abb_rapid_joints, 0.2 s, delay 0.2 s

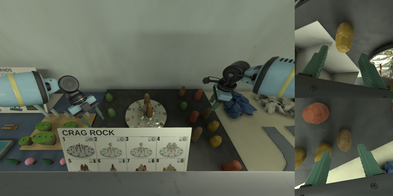R joints 117 54 -116 93 -83 73 -37, 501 -354 130, 1 1 -100, 96 -28 1, 50. L joints 111 54 -117 98 123 -71 83, 407 254 109, -32 -38 -87, 78 -63 -1, 56. Torso joints 492. Base. Head 0 46. Camera 128 0 567, 70 0 -72, 0 -100 0
T_ROB_R: MoveAbsJ [116.6,54.0,-116.3,92.8,-83.3,73.1,-37.5], vmax, fine, tool0;
T_ROB_R: g_MoveTo 49.7;
T_ROB_L: MoveAbsJ [111.2,54.0,-116.7,98.0,123.4,-70.8,82.5], vmax, fine, tool0;
T_ROB_L: g_MoveTo 56.4;
Set_torso [491.8];
Set_base [0.0,0.0,0.0];
Set_head [0.0,45.9];

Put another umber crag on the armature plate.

T_ROB_R: MoveAbsJ [116.3,54.3,-116.3,92.5,-83.4,73.0,-37.6], vmax, fine, tool0;
Set_base [0.1,0.0,0.0];
